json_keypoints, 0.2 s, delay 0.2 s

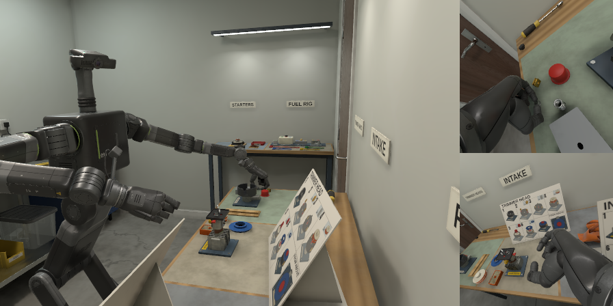R 458 -299 1101, 14 81 -57, 99 -17 -1, 14, tips 17 26 107, 17 68 107, 6 43 74, -10 41 66, -21 39 59. L 578 537 879, 0 0 -100, -100 -8 0, 1, tips 18 -35 106, 18 -58 108, 7 -43 66, -9 -40 59, -21 -39 54. Base. Camera 846 -1059 1420, -25 95 -20, 97 25 -3
{"right": {"points": [441.3, -396.4, 1169.2, 441.1, -296.5, 1100.6, 474.7, -302.3, 1100.4], "thumb": [17.1, 26.3, 106.6], "index": [17.4, 67.5, 107.5], "middle": [6.2, 43.2, 73.8], "ring": [-10.1, 40.5, 65.9], "little": [-21.2, 39.4, 59.5]}, "left": {"points": [578.3, 537.7, 999.1, 567.7, 536.6, 879.1, 588.6, 538.2, 879.1], "thumb": [17.8, -34.5, 106.3], "index": [18.4, -57.6, 107.9], "middle": [6.6, -43.4, 66.1], "ring": [-9.4, -39.8, 58.9], "little": [-20.9, -39.3, 53.6]}, "base": [0.0, 0.0, 0.000]}

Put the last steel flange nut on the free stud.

{"right": {"points": [441.4, -396.3, 1169.3, 441.2, -296.4, 1100.7, 474.8, -302.3, 1100.5], "thumb": [17.1, 25.8, 106.5], "index": [17.4, 67.5, 107.4], "middle": [6.2, 43.3, 74.0], "ring": [-10.2, 40.6, 65.2], "little": [-21.7, 39.4, 58.8]}, "left": {"points": [576.7, 510.0, 1061.6, 566.4, 508.8, 941.6, 586.9, 510.6, 941.6], "thumb": [17.8, -36.5, 105.3], "index": [19.5, -54.1, 106.4], "middle": [6.5, -43.9, 65.0], "ring": [-10.4, -41.4, 58.3], "little": [-20.9, -40.4, 52.7]}, "base": [0.2, 0.2, 0.000]}
